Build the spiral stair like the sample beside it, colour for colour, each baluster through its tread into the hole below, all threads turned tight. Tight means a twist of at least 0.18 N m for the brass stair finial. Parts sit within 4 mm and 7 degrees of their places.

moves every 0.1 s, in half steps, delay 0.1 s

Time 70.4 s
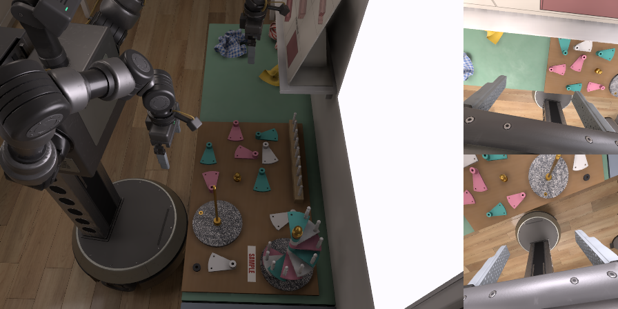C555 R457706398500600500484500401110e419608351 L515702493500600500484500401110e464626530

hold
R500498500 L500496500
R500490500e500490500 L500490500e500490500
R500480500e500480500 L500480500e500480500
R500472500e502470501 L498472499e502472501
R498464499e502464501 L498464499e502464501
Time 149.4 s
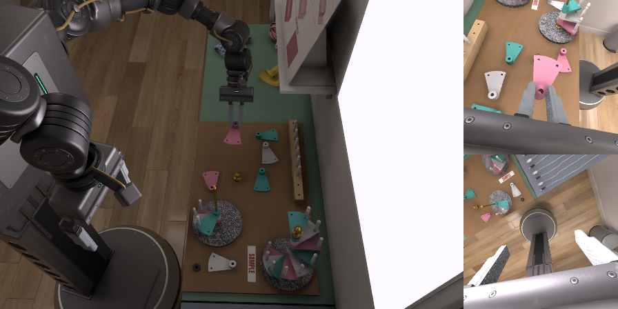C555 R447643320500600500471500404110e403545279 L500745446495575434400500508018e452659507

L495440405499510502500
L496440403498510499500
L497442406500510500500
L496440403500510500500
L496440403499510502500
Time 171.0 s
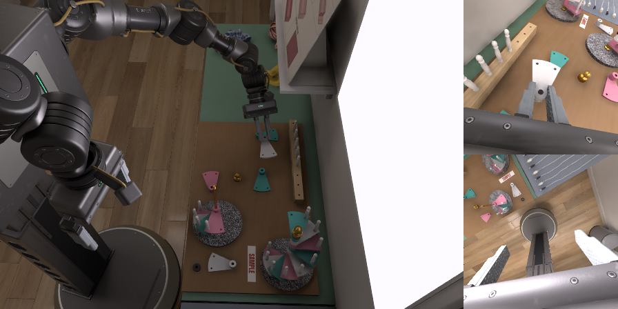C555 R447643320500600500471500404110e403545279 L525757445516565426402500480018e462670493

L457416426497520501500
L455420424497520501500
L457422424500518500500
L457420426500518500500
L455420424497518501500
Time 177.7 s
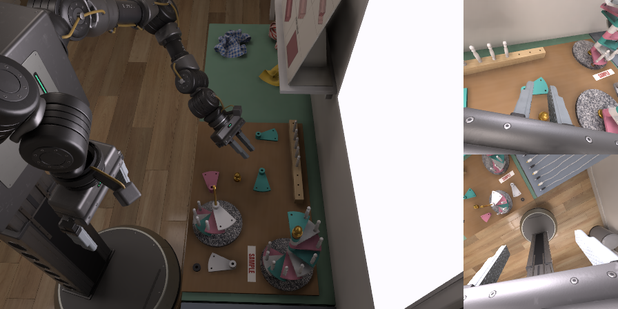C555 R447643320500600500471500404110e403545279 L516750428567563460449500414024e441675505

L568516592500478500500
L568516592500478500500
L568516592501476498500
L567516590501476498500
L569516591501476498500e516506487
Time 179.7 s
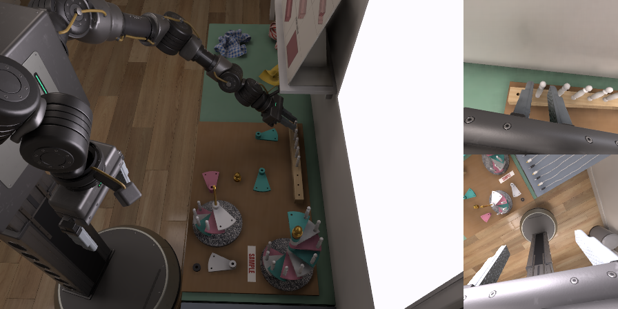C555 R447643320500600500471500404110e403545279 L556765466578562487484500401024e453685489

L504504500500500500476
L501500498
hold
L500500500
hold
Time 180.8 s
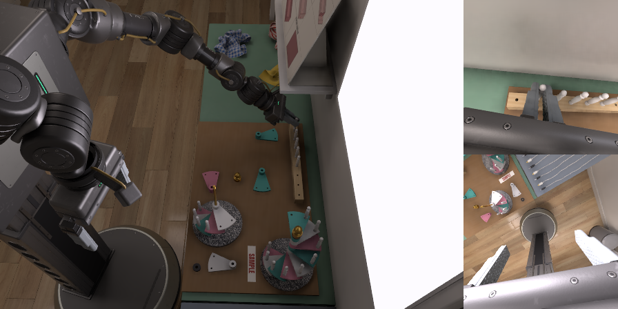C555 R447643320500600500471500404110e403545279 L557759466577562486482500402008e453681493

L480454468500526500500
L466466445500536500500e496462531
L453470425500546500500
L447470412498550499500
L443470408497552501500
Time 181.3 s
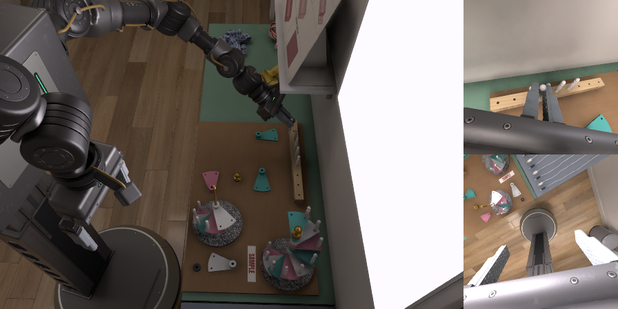C555 R447643320500600500471500404110e403545279 L547749450568562460450501414008e451672501

L441470407499554502500
L443470408500554500500
L443468406500554500500
L443470408500552500500
L441470407499554502500
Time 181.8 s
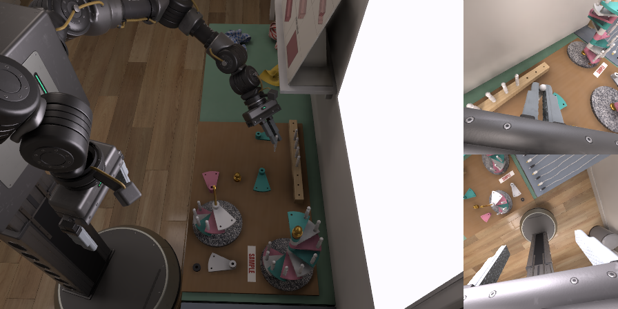C555 R447643320500600500471500404110e403545279 L531740426542562433415501448008e455667501

L439470406499554502500e538488476
L441468407500554500500e542488470
L443468408498552499500e546494462
L441468407499552502500
L440468409499554502500
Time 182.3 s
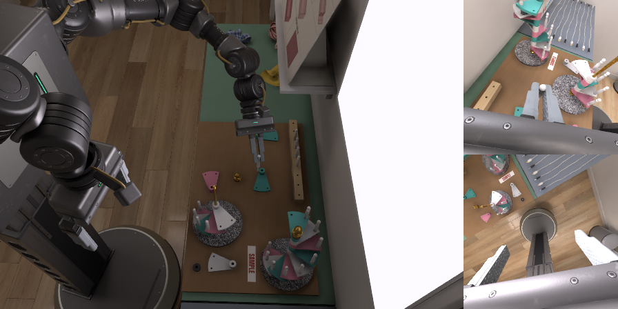C555 R447643320500600500471500404110e403545279 L515732401505562421400500494008e466665492

L441470411500554500500
L440472409500554500500
L442476409500552500500
L440480409500554500500
L443490417500552500500
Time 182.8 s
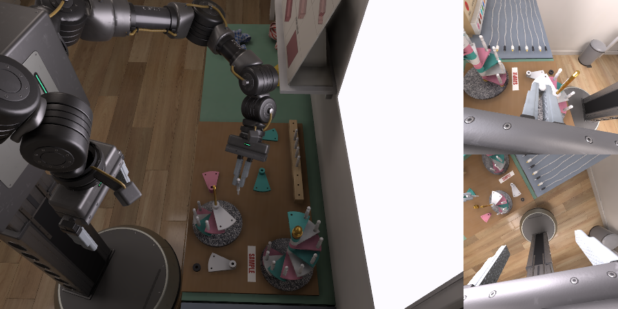C555 R447643320500600500471500404110e403545279 L499725377466561429410500543008e482663471

L450504426502544501500
L459520440502540501500
L467540454500540500500
L479546472500530500500
L491538485500518500500
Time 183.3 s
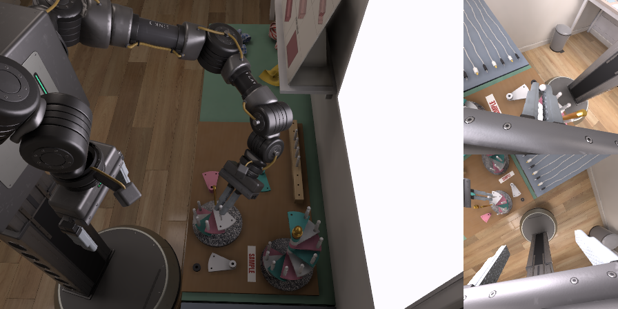C555 R447643320500600500471500404110e403545279 L488732362442561446432500573008e491663442

L499522497501508498500
hold
L499502502
hold
hold
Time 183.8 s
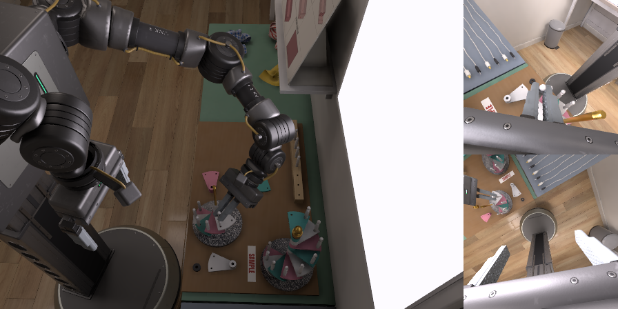C555 R447643320500600500471500404110e403545279 L488735362440562449435500576008e491663439

L500502500
L500504500
L499506502
L499508502
L500510500
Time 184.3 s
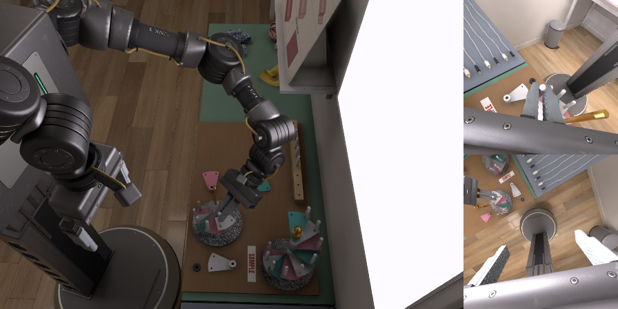C555 R447643320500600500471500404110e403545279 L488737362440562448434500576008e491663438

L500510500
L500510500
L501512498
L501512498
L500510500
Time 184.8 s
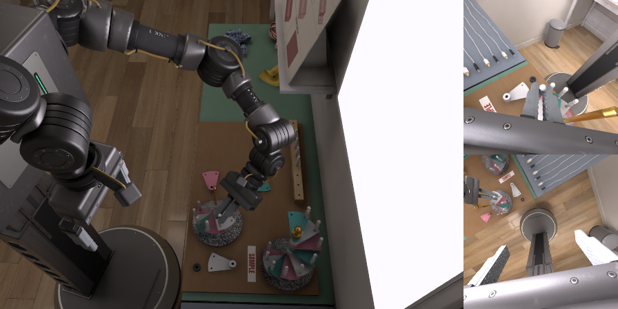C555 R447643320500600500471500404110e403545279 L488740362440562449435500576008e490665436

L500508500
L500510500
L500510500
L500510500
L500510500
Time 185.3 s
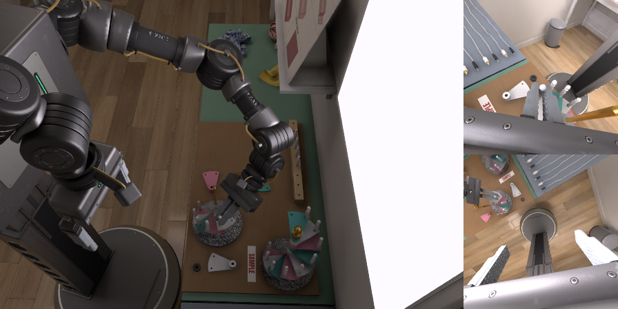C555 R447643320500600500471500404110e403545279 L489742362440562448434500576008e490666435

L498510499
L498506499
hold
hold
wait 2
L502500501
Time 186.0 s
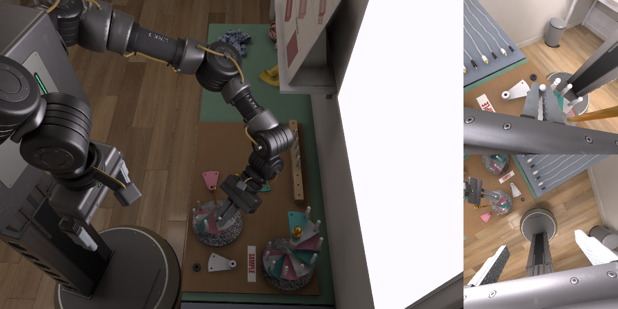C555 R447643320500600500471500404110e403545279 L488744362440562449435500576008e490666434

hold
hold
hold
L498500499500500500516
hold
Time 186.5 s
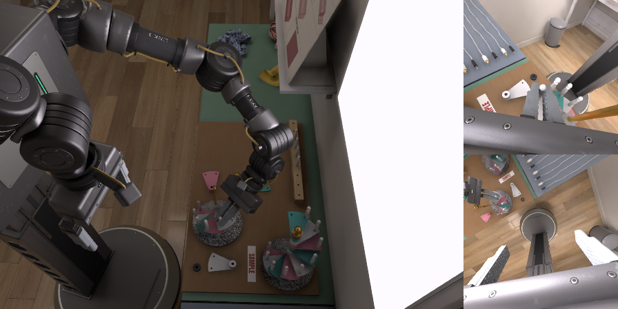C555 R447643320500600500471500404110e403545279 L488744362440562449434500576011e490666434

L500500500
hold
L503496503
L510490508
L517482516
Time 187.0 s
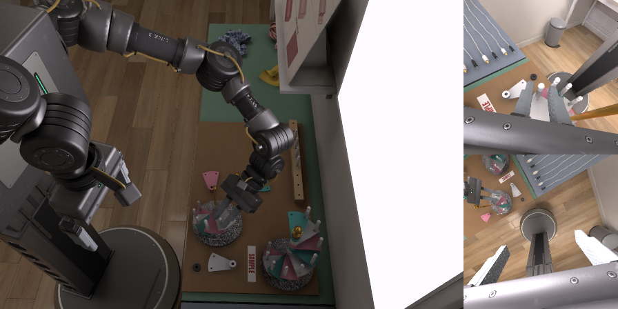C555 R447643320500600500471500404110e403545279 L490743362440562448434500576024e490665434

L522476520500498500500
L525476523501490498500
L523480522503476497500
L520490530506460496512e477514609
L522496541506448496500
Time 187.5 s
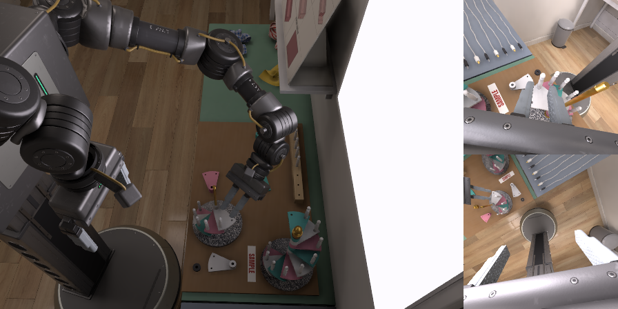C555 R447643320500600500471500404110e403545278 L496738369452564441422499563028e489664450

L521504556506442496500
L517514570506440496500
L512520583508442497500
L507526595508448497500
L501528600505458498500
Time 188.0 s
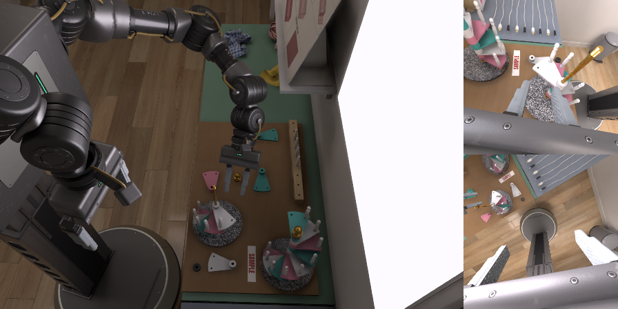C555 R447643320500600500471500404110e403545278 L500742389490570430401500515036e471670483

L495528602504466500500
L490528604504474502500
L487530607502482501500
L484528604503488499500
L483528605503492499500
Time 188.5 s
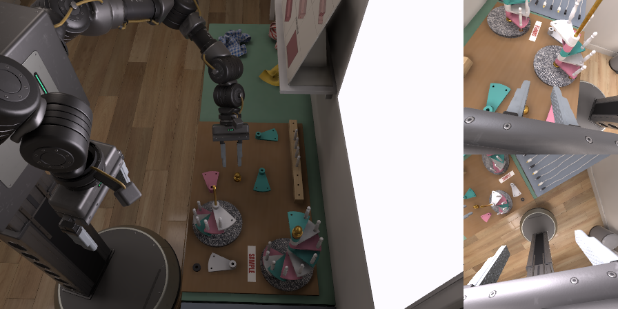C555 R447643320500600500471500404110e403545278 L497749417505573432400500492036e455665502

L488528605500492500500e467470538
L494530605500492500500
L505530606502494501500
L516532604502494501500
L540530594502492501500
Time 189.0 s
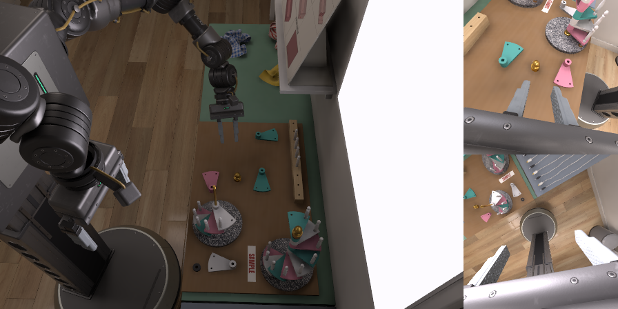C555 R447643320500600500471500404110e403545279 L497757446510573433401500485036e448660509

L563528578502492501500
L581524557502492501500
L590522543502492501500
L584522532503494499500
L565530522503496499500
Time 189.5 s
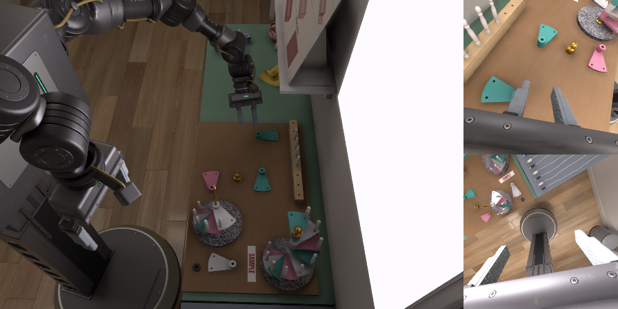C555 R447643320500600500471500404110e403545279 L517764462514574434402500479036e459667498

L540534512502496501500
L518532503
L504522500
L500510500501498498500
hold
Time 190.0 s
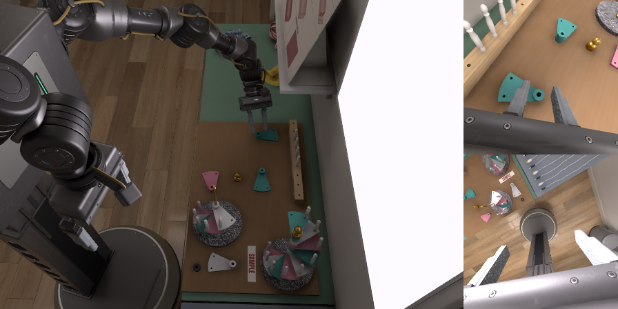C555 R447643320500600500471500404110e403545279 L523771464516574435403500477036e465674487

hold
hold
L501512498
L499522497
L499526497
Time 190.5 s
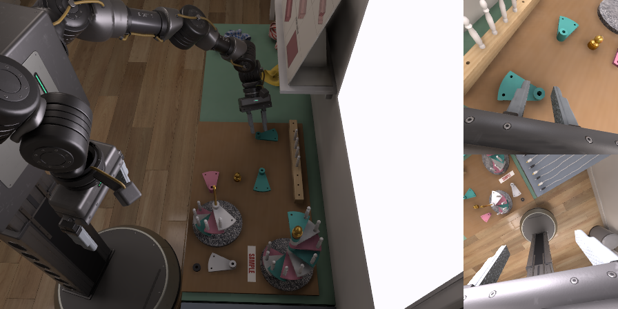C555 R447643320500600500471500404110e403545279 L523773464516574435403500476036e466676484

L499528502
L500520500
L501510498
L500504500
hold
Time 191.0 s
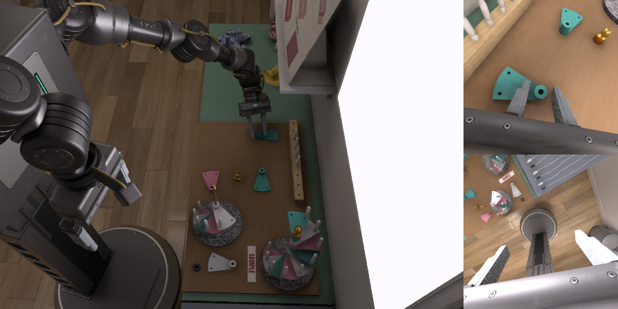C555 R447643320500600500471500404110e403545279 L523778464516574435403500476036e467681477

hold
L500500500500500500464
hold
hold
hold
hold
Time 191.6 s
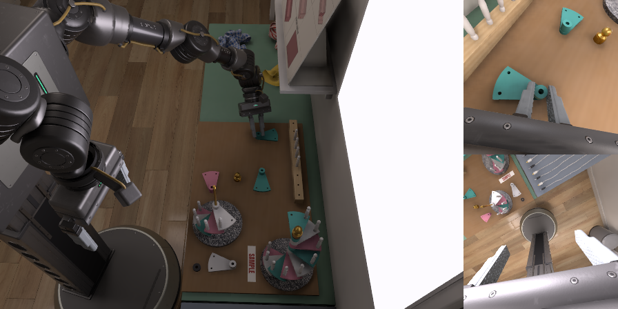C555 R447643320500600500471500404110e403545279 L522778464516574435403500476019e467681477

hold
L500498500
L500488500
L500476500
L498452495500506500500
L492432484500510500500
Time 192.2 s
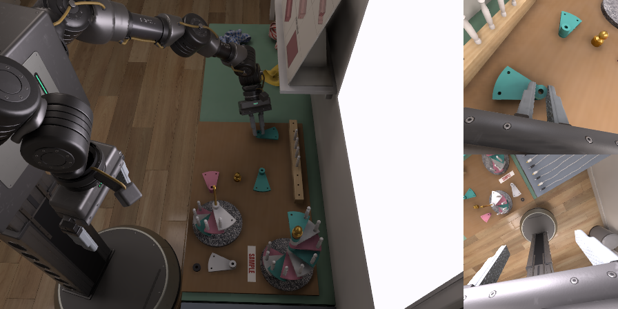C555 R447643320500600500471500404110e403545279 L523772463515574435403500478018e466675485

L483422463500514500500
L472424441499516502500
L466430424499516502500
L464438414498516499500
L463444410498516499500e494470521
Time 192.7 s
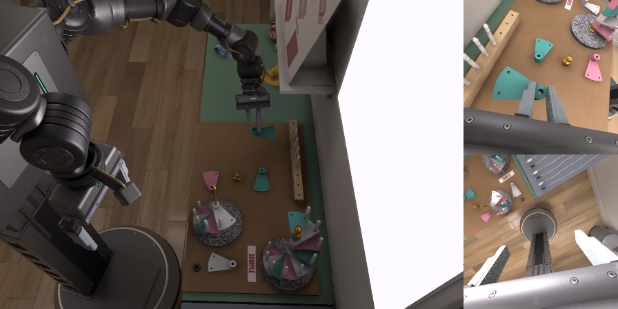C555 R447643320500600500471500404110e403545279 L515753447506575434400500491018e460662500

L461446411497516501500e502474512
L463444411499514502500
L463444411500514500500
L463446411500516500500
L463446411497516501500
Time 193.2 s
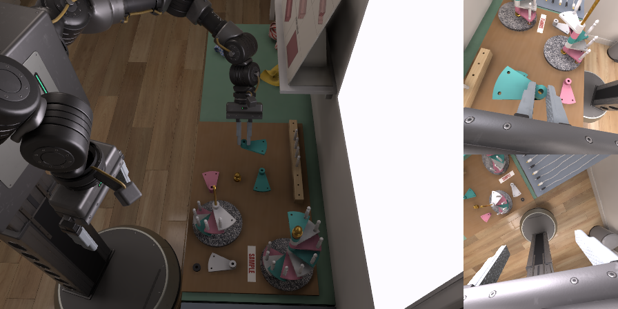C555 R447643320500600500471500404110e403545279 L505739423497575434400500505018e461657501

L463444410497516501500
L463446411500516500500
L462446413500514500500
L463444411500514500500
L463444410500516500500e542496455
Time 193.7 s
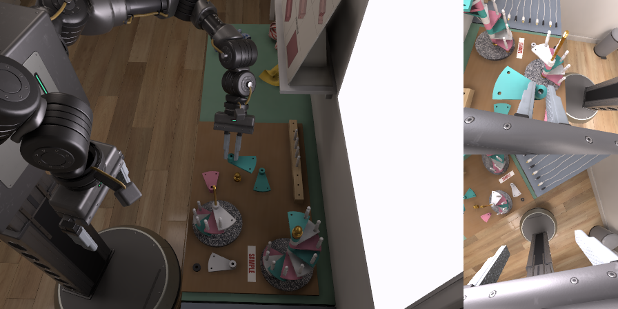C555 R447643320500600500471500404110e403545279 L495724399488575435402500519018e469657494

L464446414499516502500e544494451
L465452421499514502500e540500449
L470458430500512500500e537498452
L478480448500510500500
L484500465500508500500
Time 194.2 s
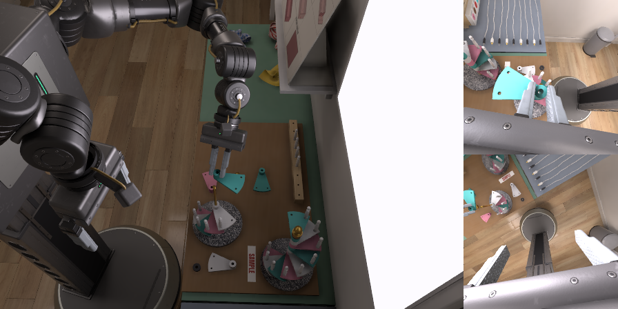C555 R447643320500600500471500404110e403545279 L487713379480575437405500531018e479657481

L492516484497506501500
L497522497
L500514500
L500504500501500498500
hold
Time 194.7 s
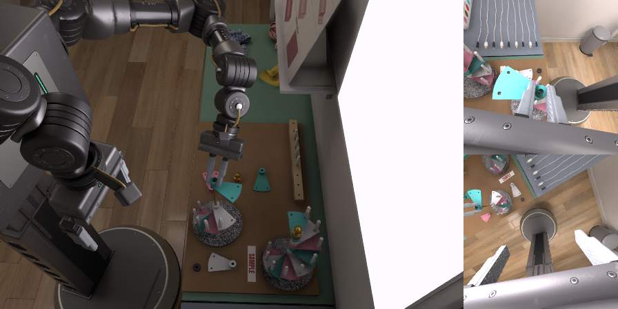C555 R447643320500600500471500404110e403545279 L486716377478574437406500533018e480659478

hold
L498504499
L498508499
L500512500
L500514500
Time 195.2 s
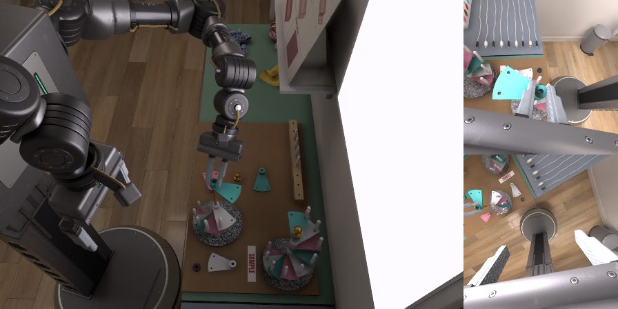C555 R447643320500600500471500404110e403545279 L486718377478574437406500533018e480660478

L500516500
L500516500
L500522500
L500532500
L500550500
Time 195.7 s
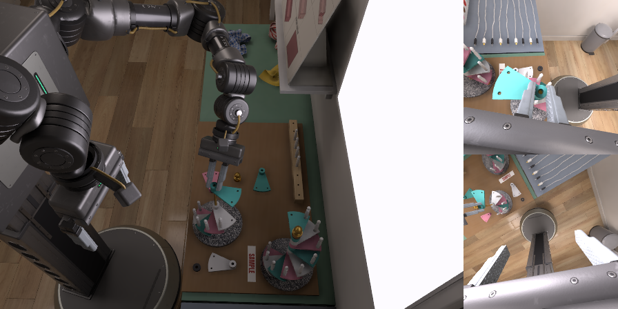C555 R447643320500600500471500404110e403545279 L486724377478574437406500533018e479663477

L500564500
L498572499
L500568500
L500550500500500500500
L498534499
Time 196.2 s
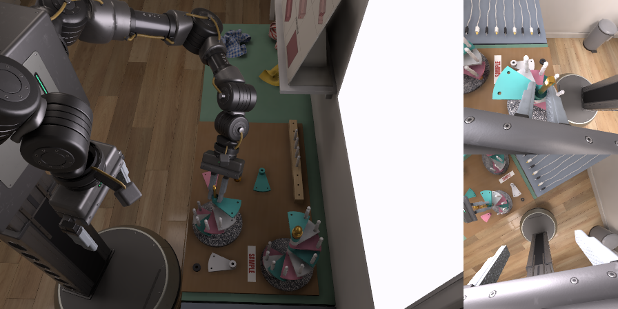C555 R447643320500600500471500404110e403545279 L486741377477574437406500533018e476671474

L498518499
L500508500
L500502500
hold
L500500500
hold
L500500500500500500514
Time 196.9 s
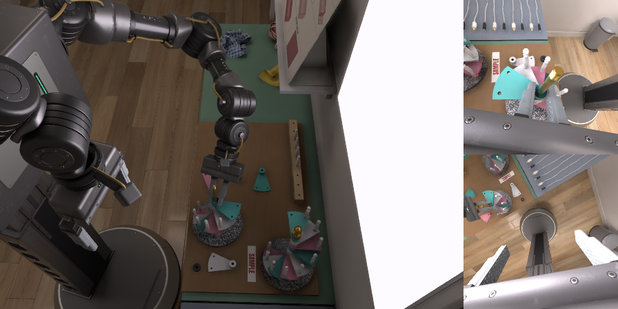C555 R447643320500600500471500404110e403545279 L486743377478574437406500533018e475673474

hold
hold
hold
L499498502
L501490507
L507482516500498500500
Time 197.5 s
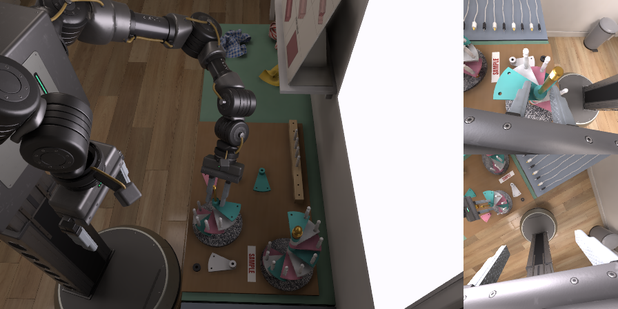C555 R447643320500600500471500404110e403545279 L486743377477574437406500533032e475672474

L511472526500490500500
L519468534500478500500
L535478542500462500500
L549496550500448500492
L562512553500442500500e462494551
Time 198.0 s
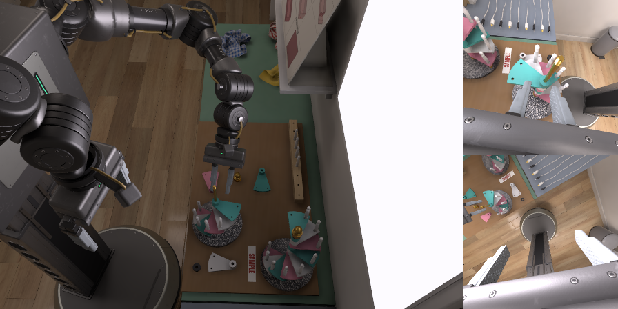C555 R447643320500600500471500404110e403545279 L492737386492574434401500512032e469669486

L573522555500438500500
L576526557500438500500
L576526557500438500500
L574528558500438500500
L574528558501436498500
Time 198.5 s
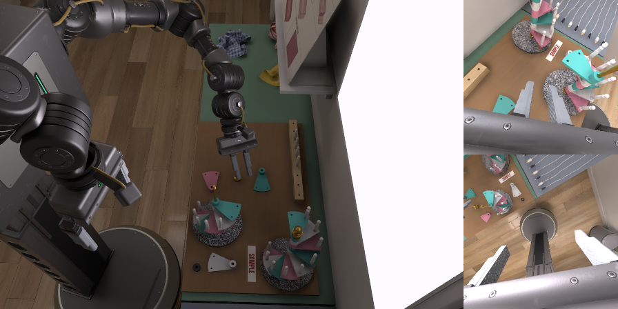C555 R447643320500600500471500404110e403545279 L511743401528575440410499457024e461670494

L574526558501436498500
L575528559500436500500
L574528556500438500500
L573528555501438498500e506524474
L574526556501438498500e512526466
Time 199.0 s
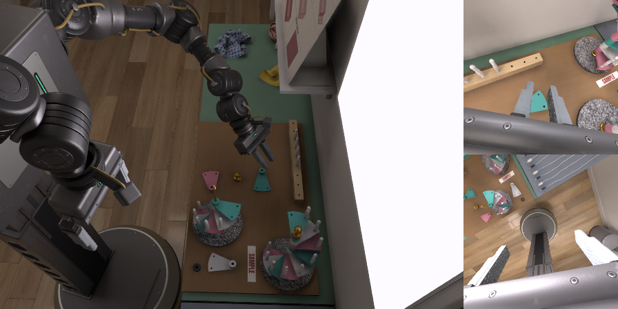C555 R447643320500600500471500404110e403545279 L531750417557574466449499414024e459677491

L573526555502438501500
L561530542502446501500
L550534527501454498500
L534528512501468498500
L521520502502484501500
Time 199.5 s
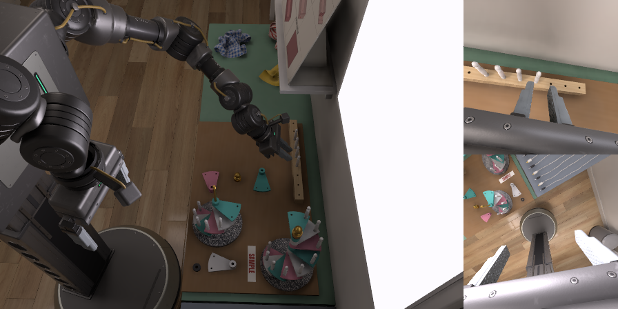C555 R447643320500600500471500404110e403545279 L548758429567574497497499400024e462685479

L510510497502494501500
L503502499
hold
hold
L507510499
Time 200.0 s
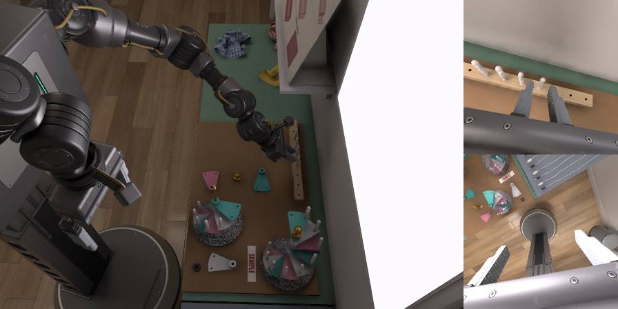C555 R447643320500600500471500404110e403545279 L550760429567574501501500400024e463686477

L518520499
L522524498
L522522500
L513516499
L506508500500500500476
